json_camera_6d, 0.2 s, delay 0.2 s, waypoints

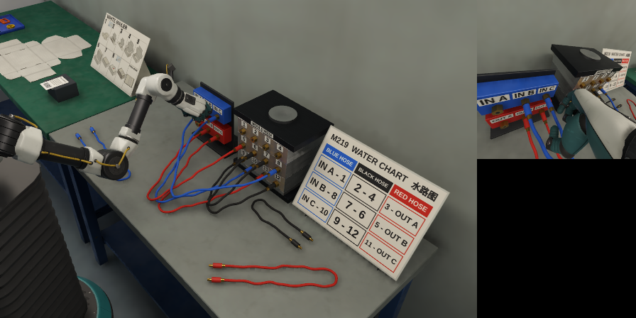R -152 -155 1696, 2 51 86, 100 4 -4, 14, tips 17 26 106, 17 68 107, 6 43 75, -10 40 67, -21 39 59. Base. Camera 2010, 1 -77 -64
{"arm": {"position": [-0.152, -0.155, 1.696], "rotation": [0.059, -0.858, 0.510, 0.998, 0.043, -0.043], "gripper": 0.014, "thumb": [0.017, 0.026, 0.106], "index": [0.017, 0.068, 0.107], "middle": [0.006, 0.043, 0.075], "ring": [-0.010, 0.040, 0.067], "little": [-0.021, 0.039, 0.059]}, "base": [0.000, 0.000, 0.000]}

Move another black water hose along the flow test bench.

{"arm": {"position": [-0.150, -0.154, 1.696], "rotation": [0.059, -0.858, 0.510, 0.998, 0.043, -0.042], "gripper": 0.015, "thumb": [0.017, 0.026, 0.106], "index": [0.017, 0.067, 0.107], "middle": [0.006, 0.044, 0.075], "ring": [-0.010, 0.040, 0.066], "little": [-0.021, 0.039, 0.059]}, "base": [-0.010, -0.030, -0.009]}
